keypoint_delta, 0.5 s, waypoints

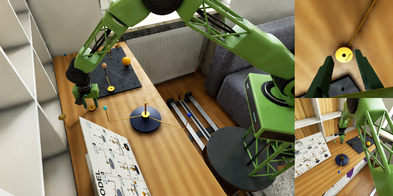R -283 764 612, 1 100 -1, -100 1 -10, 46. Base. Camera 786, 1 75 66, 100 -1 0

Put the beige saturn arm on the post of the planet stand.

R500520500500500501500500501 B500500500
